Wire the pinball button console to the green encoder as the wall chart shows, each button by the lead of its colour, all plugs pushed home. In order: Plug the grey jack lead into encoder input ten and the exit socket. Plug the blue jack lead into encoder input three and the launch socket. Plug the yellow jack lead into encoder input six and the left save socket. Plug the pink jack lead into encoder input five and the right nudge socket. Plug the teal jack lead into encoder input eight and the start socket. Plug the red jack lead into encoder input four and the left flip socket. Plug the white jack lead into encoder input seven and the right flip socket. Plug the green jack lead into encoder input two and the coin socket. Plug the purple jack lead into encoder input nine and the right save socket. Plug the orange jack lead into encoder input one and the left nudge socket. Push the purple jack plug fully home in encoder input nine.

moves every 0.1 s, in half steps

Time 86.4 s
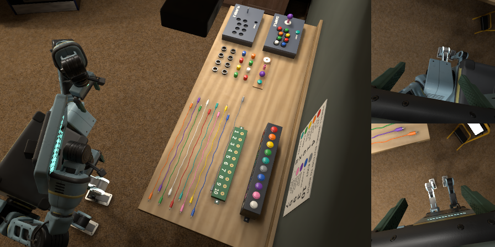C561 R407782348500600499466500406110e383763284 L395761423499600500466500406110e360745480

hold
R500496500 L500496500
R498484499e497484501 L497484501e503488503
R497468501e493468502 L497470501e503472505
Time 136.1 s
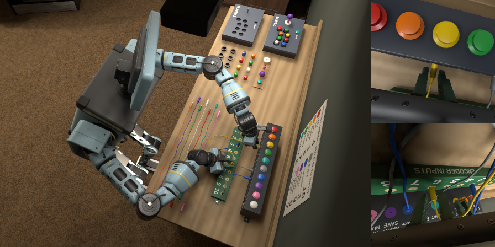C561 R552838382578562511486500599021e460794318 L585834405535593487465500406020e529772479

R436450482494494506500e470452463 L469442524501486498500
R431454474490488513500 L465456537502472494500
R441472469485484521500 L466476542502466494500e499462529
R453488464482480524500 L470486541502464494500
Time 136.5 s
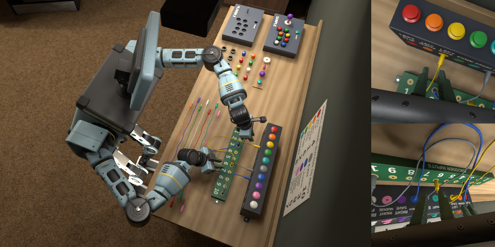C561 R540829378573567511480505598021e452783310 L578825410539592493478502402020e529763486

R458498462482478526500 L472494542502464494500
R460496460480478525500 L472492542502464492500
R460496460480478525500e480460490 L470492541502466492500
R460496460482478526500e482462492 L470494541502466494500
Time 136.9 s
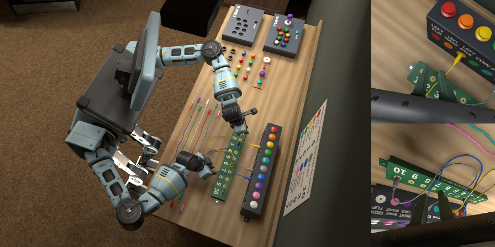C561 R531828370557581511463514592021e447774306 L572823420544590506505504400020e528759490

R460498460482480526500 L469496540504464495500
R460500460480480525500 L469498540504464495500
R460502460480478525500 L469502540502466494500
R461502458482478526500 L470502543502466494500
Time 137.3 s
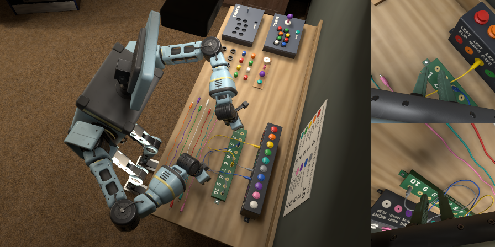C561 R522827361540592506446518582021e443769305 L565822429544587520532505405020e528756492

R461506458482478526500 L468506542502464494500
R461506458480480525500 L469510540502464492500
R461510458480480525500 L469514540504466493500
R461514458480478525500e496488499 L467516540504466495500
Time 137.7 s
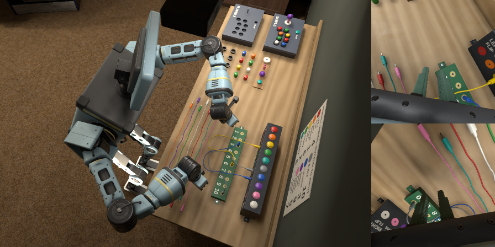C561 R513828351521598496430518569021e442767304 L558824438542585533556505417020e528756494

R461518458480478525500e498486499 L467522540502464494500
R461518458480480523500 L467528540502464494500
R461522456480480523500 L466534542502466494500
R461528456482480526500 L466536542502466494500
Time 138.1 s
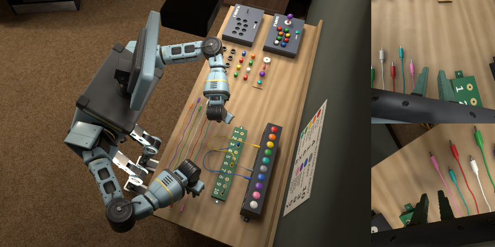C561 R504832342505599484417513554021e441766304 L550829447535582545576503435020e528759495

R461530456482478526500 L465538539502464494500
R464528460480480523500 L467538538504466495500
R470524463483484520500 L471532533504472495500e503516503
R477518472486486517500 L478524524501478496500e501508503
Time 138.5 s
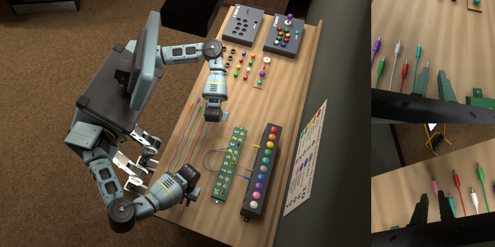C561 R495839332489594468408502538021e441767304 L542838456525579556591501459020e529764497

R486510485 L488514513501488498500
hold
R500500500500500500500
L500500500500500500500
R500502500 L502502501
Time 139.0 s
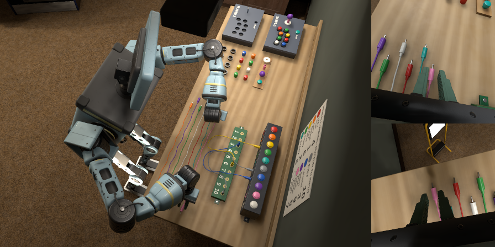C561 R493840330487593465406500535021e441767304 L541839458522579558593500464020e529765497

R500514500 L502514501500498500500
R501528498500498500500 L501528503
R501534498 L501532503
R500530500 L502530501
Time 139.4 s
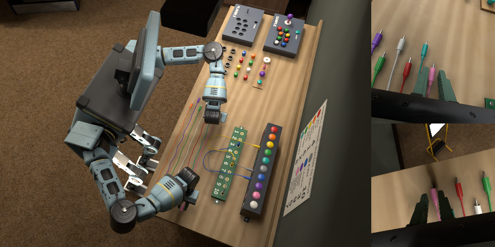C561 R493846330487593465406500534021e442770304 L541845459522579558594500465020e530768496

R500526500 L500526500
R500518500 L500518500
R500510500 L500510500
hold
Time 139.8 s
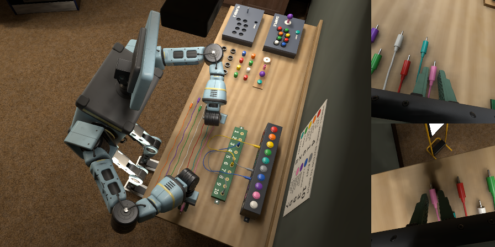C561 R493849329487593465406500534020e443772304 L541848459522579558594500465020e530770495

hold
R500504500500500500479 L498504499500500500480
hold
hold
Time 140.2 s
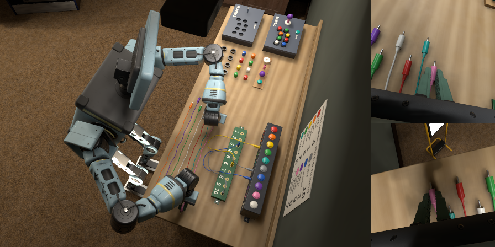C561 R493849330487593465406500534011e443772304 L540848459522578558594500465011e530770495

hold
hold
hold
R506476508500492500500e501482503 L498474487490494499500
R513450519500484500500e503466505 L494446473480490498500
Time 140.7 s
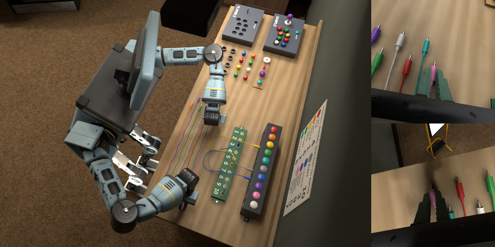C561 R493849330487593465406500534011e443771304 L540848458521579558594500466011e530769496

R519430527500478500500 L493430462472488495500
R523430528500472500500 L493434456470484495500
R532444525500468500500 L498448451468484494500
R541460517500468500500 L508466448468484494500
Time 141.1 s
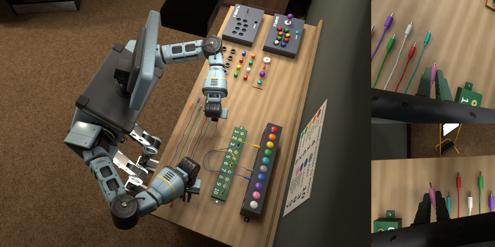C561 R499833336496593463401500512011e445763307 L539832448519590539597489479011e529762500

R546474512500468500500 L512480449468484494500
R548480513500466500500 L512484447466484494500
R549486511500466500500 L512488447466484494500
R550490509500468500500 L515490446466484494500
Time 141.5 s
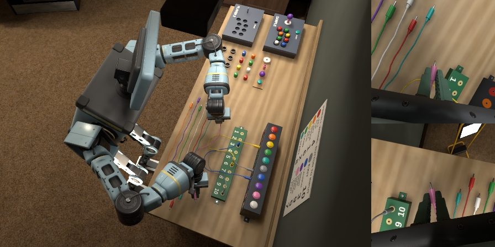C561 R509828339505593463401500487011e449761310 L542828436519596519598481495011e529762502

R551492510500468500500 L517490447466484494500e500504506
R551492510501468498500e518492516 L517490447466484494500e503500505
R550492509501466498500 L517490447466484494500
R550490509501466498500 L516488448466484494500
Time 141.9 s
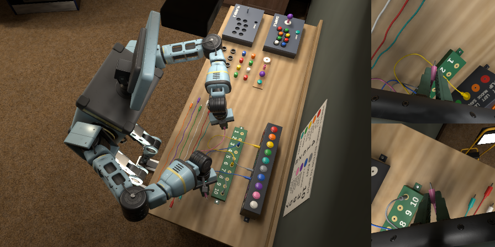C561 R521826341514593465407500462011e453760313 L545826425523597497597478513011e529763502

R550492509500468500500 L517490447466484494500
R551492512500468500500 L517490447468484494500
R549492511500468500500 L516488448468484494500
R550492509501468498500 L516486448466484494500
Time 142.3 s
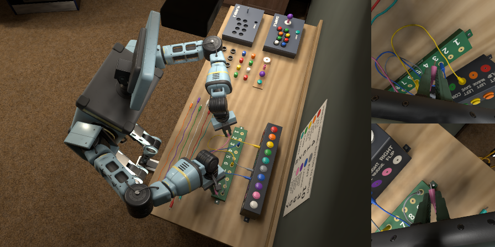C561 R532825343522593470419499441011e457761316 L549823413529593477593479531011e529766502

R550492509499466497500 L516488448466484494500
R549492511499466497500 L517486447466484494500
R551494512500468500500 L516488448466484494500
R550500509500468500500 L517488451466484494500e502518492
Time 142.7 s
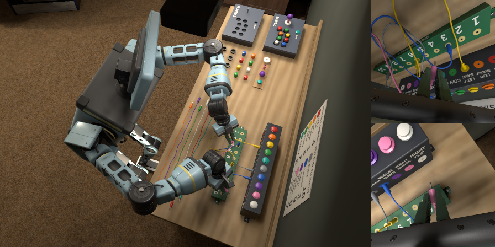C561 R543823345529593476437500422011e461762319 L553820401537583459587485547011e530770501

R550512507500466500500 L517496453466484494500e502522492
R547524504501468498500 L515508459466484494500e502534492
R540540500501474498500 L510532469468486494500e502550501
R533552496500478500500 L507550479473488494500
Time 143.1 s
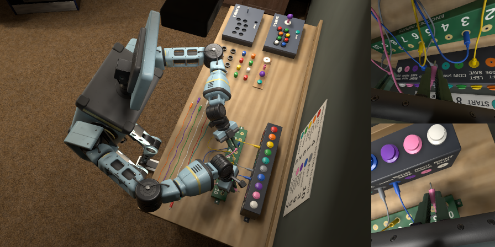C561 R553828346534593484457500410011e465767323 L556823393546569445580495560011e531778499

R523550495500484500500 L503552490478490495500
R516538495500490500500 L501540496484492497500
R508520496 L500522500
R501506498498498499500 L500508500
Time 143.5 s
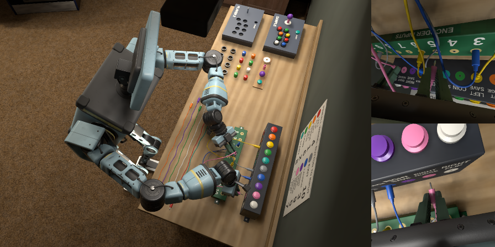C561 R557836346535593487465500406011e467772324 L557832391551562440576500565011e530788500

hold
R500500500 L500502500500500500500
hold
hold
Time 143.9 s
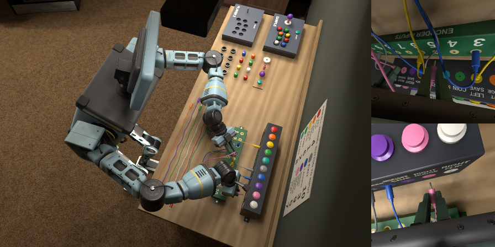C561 R557836345535593486465499406011e467772324 L557832391551562440576500565011e530788500

hold
L500506500
L500512500
R505500497 L500518500
R512502495 L500522500
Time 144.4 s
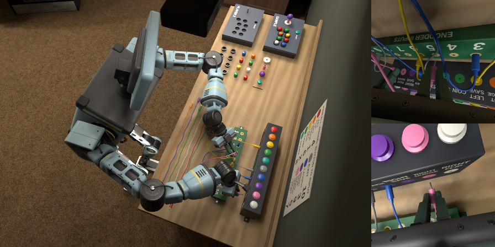C561 R557836345535593486465499406011e467772324 L557834391551562440576500565011e530790500

R519502493 L500526500
R524502491 L500530500e499512497
R527502487 L500534500e499512497
R529500488501500498500 L499538502
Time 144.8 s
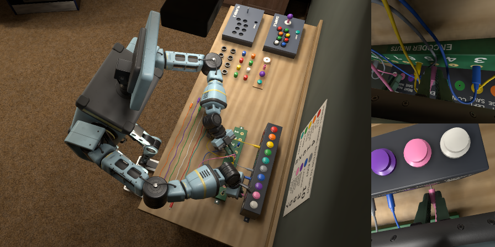C561 R561837343535593486465499406011e470774328 L557839391552560440576500565011e529793500

R529500488 L499538502
R531502489 L500546500
R524502491
L497532501
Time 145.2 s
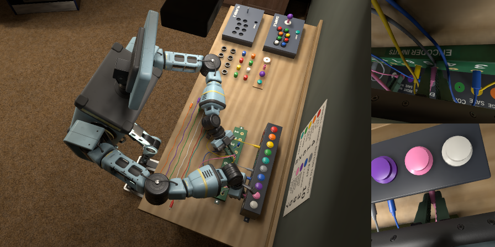C561 R563837343533593487465499406011e472775330 L557841391553558439575500566011e529795500

R510502495 L497516501
R498500499 L497498501
R496500501 L499494502
L499492502
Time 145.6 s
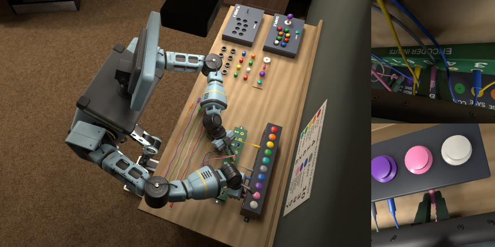C561 R563837343536593487465500406011e470774328 L557841391551562440576501565011e529794500

R497500501
hold
R497500501500500500510 L499492504501500498510
R497500501500500500509 L499492504501500498509
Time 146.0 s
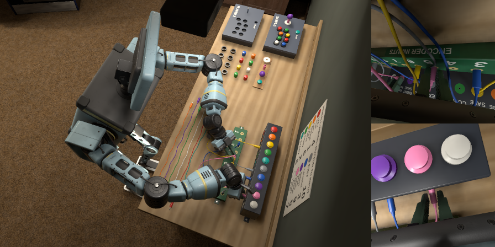C561 R563837343536592487465500406021e470774328 L557840391551562440576500565019e529793500

hold
hold
R498496499 L497498501
R491472503 L484478516
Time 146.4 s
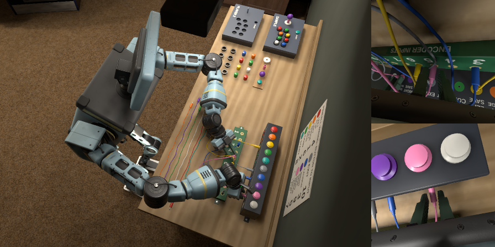C561 R562836343536592486465500406020e470774327 L556839392551562440576500565020e529793500

R479446506500504500500 L472458535e501470536
R462442507498516499500e480452483 L464450556508506502500
R448456505494526498500 L465456566518512503500
R446474500494532498500 L475470566524516503500
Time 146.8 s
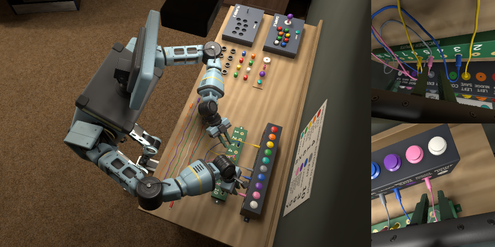C561 R553825344535591479452498412020e465765324 L549829404547567443580495560020e529783510

R446490498494536498500 L483490562530518505500
R451492497494536498500 L488496557531520508500
R450494499494536498500 L490498558533522508500
R450492499494534498500 L492498558534522506500
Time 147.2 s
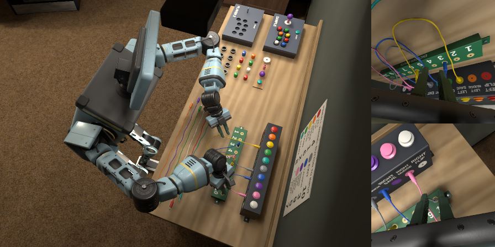C561 R542823344529590466430496428020e462761321 L546828417535581454589487545020e527774518

R448494498494534498500 L492496558532520506500
R448496498492536498500 L492498558532520506500
R448498498492536500500 L490500558532522506500
R448500500494536500500 L492500558532522506500
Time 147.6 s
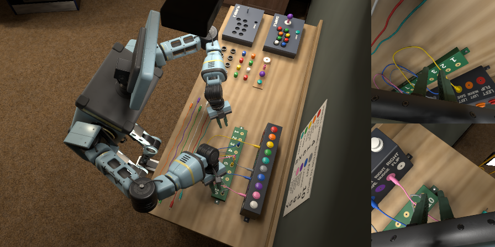C561 R530822343520587455414494450020e460758320 L544827430526591469595482526020e525768523

R448504500494536498500 L492502558532520506500
R446506498494536498500 L492506558532520506500e496482507
R446510498494534498500e498498499 L492508558532520506500e494482506
R448514500494534498500e499496502 L492508558532520506500e498490506
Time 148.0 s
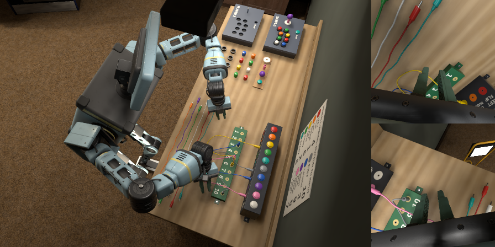C561 R518824343509585447403494475020e460758320 L542829443518598488598483506020e524765525

R447516502492536498500 L492512560532520506500e496492505
R449520503492536498500 L494516559532520506500
R447530502494534498500 L494522559532522506500
R447532502494534498500 L494524559532522506500
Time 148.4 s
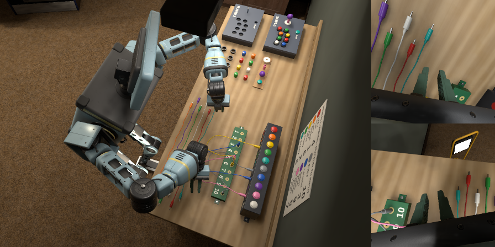C561 R507829344496582442400496501020e460759320 L541832456514599509598487486020e523764526

R445536502494536498500e505498506 L494526559532520506500
R445538502494536498500e505496506 L494528559532520506500
R451536503495534496500 L495526557530520505500
R457532503494528498500 L493522548526516504500
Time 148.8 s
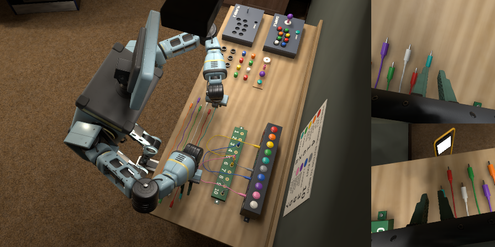C561 R495837344482579442404499528020e461761321 L539838469513595529595497469020e523765526

R466524502496522499500 L497518537520512502500
R481512500498512499500 L498510520510508501500
hold
hold
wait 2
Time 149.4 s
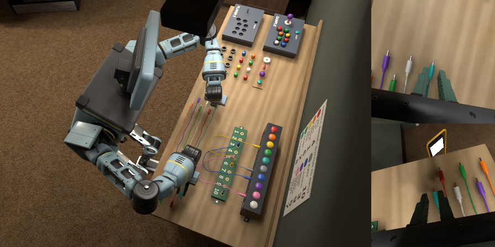C561 R492839344478578442406500535020e462763320 L539840473514593534593500464020e523765526

R500516500500494500500 L499514502
R498530499500486500500 L499528502500498500500
R498534499500488500500 L499534502
R498530499500492500500 L499532502
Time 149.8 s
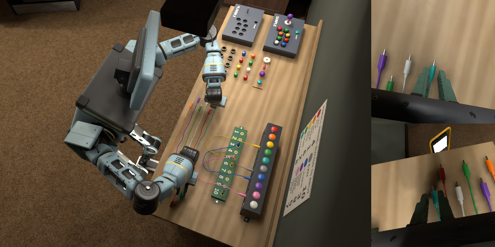C561 R491844344482578441404500528020e462766320 L539845473513593535594500465020e524768526

R498526499 L499526502
R499518502 L500518500
R501510503 L501510498e503500490
R500504500
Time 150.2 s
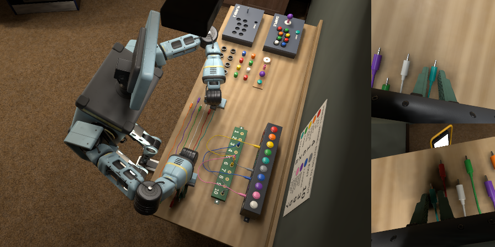C561 R491848344483578440404500527020e463768320 L539849473513593535594500465020e524769525

hold
R500504500502500501480 L498504499500500500480
hold
hold
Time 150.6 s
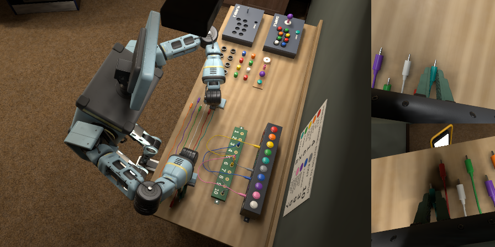C561 R491848344483578440404500527011e463768320 L538849473513593535594500465012e525769525

hold
hold
hold
R505474512506506494500 L501478490498508499500
R511444524513510485500e484460491 L497450476498516499500
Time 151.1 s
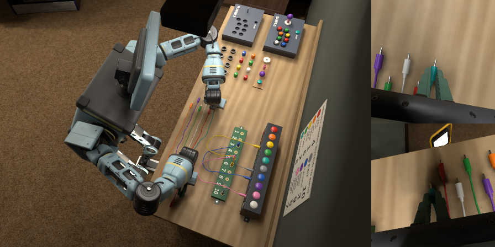C561 R492844346485581443404502529011e462767320 L538845471515593534592500461011e524768525

R518428531517514478500 L494430465498522499500
R523434532520518477500 L497428455496528499500
R533450527522520476500 L508440446496532499500
R540466521522520476500 L517458438496532499500e506470462
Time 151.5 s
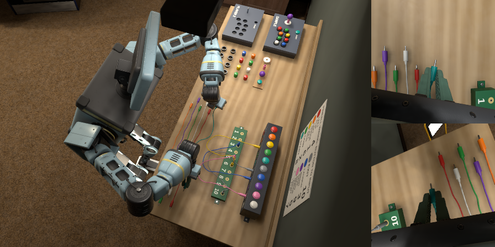C561 R498832353493590458411514543011e457759317 L539831461522594527581497442011e524761521

R543478516520518475500 L523476432496532499500
R543482516521518473500 L526484429497534497500
R544488514521518473500 L528492429497534497500
R546488512521518473500 L530492430496532499500
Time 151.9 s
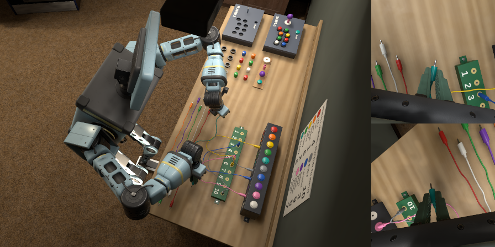C561 R507828356506596471420522556011e454759314 L544828447529594519567495426011e526759511

R546490512522520476500 L528492429496532499500
R546490512522520476500 L528492429497534497500
R547490511521518473500 L528492429497534497500
R547490511521518473500 L527490427496534499500
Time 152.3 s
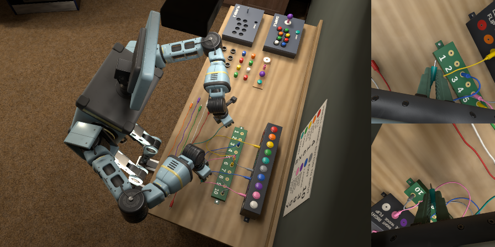C561 R518826359523596487436525572011e452762312 L551826430534594508543492410011e528759502

R546488512520518475500 L526492429496534499500
R546488512520518475500 L526492429496532499500
R547488511521518473500 L526492429496532499500e500502458
R548488509523520474500 L526492429496534499500e499500456
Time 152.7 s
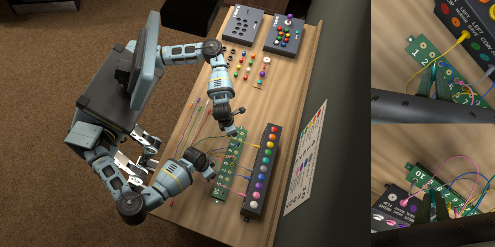C561 R529823361540591497452524584011e450765310 L557824414535593496519489402011e529760492

R547488511523520474500 L526492429495534496500
R547486511521518473500 L526490429495534496500
R545488510520518475500 L526494431496532499500
R546488508521518473500e501516498 L526496431496532499500
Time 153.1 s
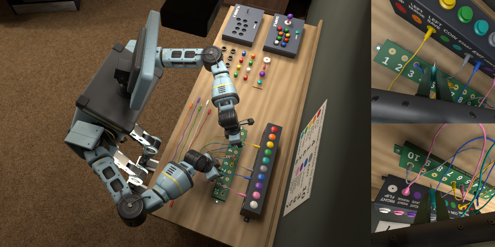C561 R538820363556583504467518593011e450769309 L562823400535593485497485401011e528762483

R544498507521518473500 L529510436496534499500
R538508506520518475500 L530524444496532499500
R530528505520518475500 L529540461497526497500
R520548502518518476500 L524552476499522497500
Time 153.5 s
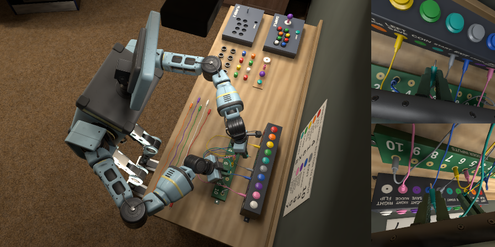C561 R547825365573568507485506599011e450777308 L569829387531592474472483406011e528769474

R510552501514514483500 L520550490498516499500
R504542501510508488500 L514538494498512499500
R500524500504504493500 L507520498
L501506498
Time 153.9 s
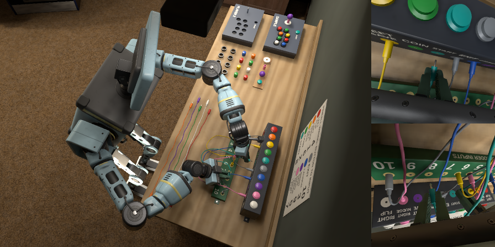C561 R547832365578562507490501600011e449787308 L572836386529591471465482408011e528775472

hold
hold
hold
R500506500
R500514500 L502500501
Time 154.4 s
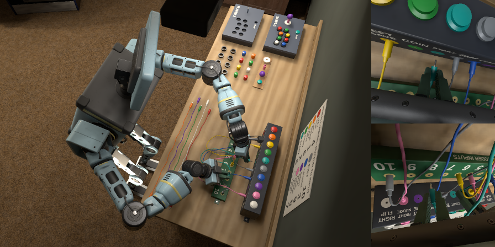C561 R547833365578562507490501600011e449787308 L572836386529591471465482408011e528775472

R500520500e503504503 L507500498
R500522500 L512502495
R500526500 L517500493
R500532500 L524500491
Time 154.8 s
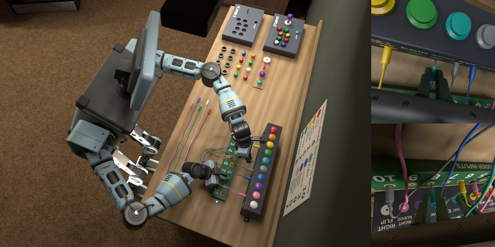C561 R547838365578562507490501600011e449789308 L575836385529591471465482408011e527776470

R500532500 L526500489
R501536498 L530500491
R501540498 L531500489
R501544498 L533500489
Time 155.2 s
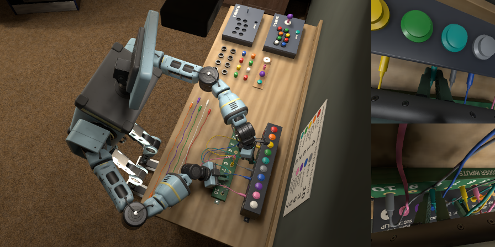C561 R547840365580559507490501600011e449793309 L578836384527592472465483408011e525778464

R500538500
R500534500
R500518500e508488502 L511500499
R500500500e506478500 L499500504
